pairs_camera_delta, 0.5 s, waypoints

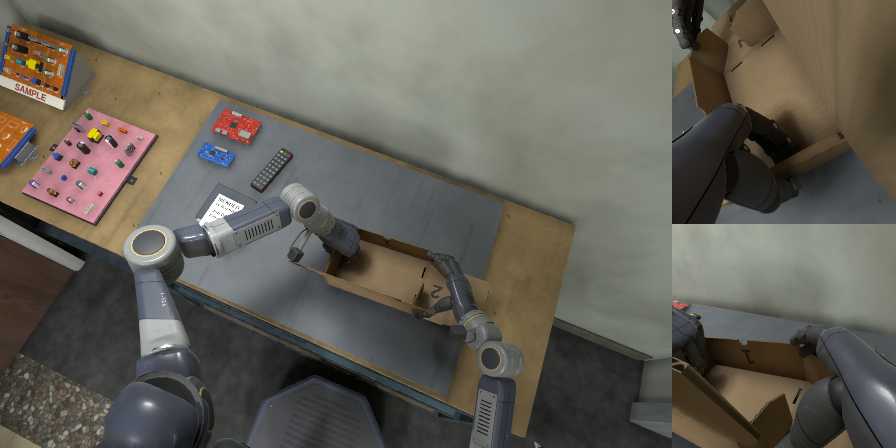R 205 140 996, -63 -4 77, 25 -95 16, 96, tips 15 -25 116, 22 118 117, 2 112 119, -11 120 114, -28 115 94. L 7 78 1090, -9 35 93, -95 -32 3, 17, tips 15 -31 124, 24 -63 126, 6 -63 125, -10 -41 69, -21 -39 59. Base. Camera 1949, 0 -38 -93

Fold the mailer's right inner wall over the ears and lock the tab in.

R: position x=+43 y=-7 z=-4 rotation rx=+2.0 ry=+5.9 rz=-17.6 thumb thumb_x=-1 thumb_y=+0 thumb_z=-1 index index_x=+0 index_y=+0 index_z=+0 middle middle_x=-11 middle_y=+18 middle_z=-7 ring ring_x=+10 ring_y=-9 ring_z=+3 little little_x=+0 little_y=+1 little_z=-1 | L: position x=-1 y=+0 z=+1 rotation rx=-0.2 ry=-0.1 rz=-0.2 grip=-1 thumb thumb_x=+0 thumb_y=+0 thumb_z=+0 index index_x=+0 index_y=-1 index_z=+0 middle middle_x=+0 middle_y=+1 middle_z=+0 ring ring_x=+0 ring_y=+1 ring_z=-1 little little_x=+1 little_y=+0 little_z=+0 | base forward=+0 left=+0 turn_left=+0.0
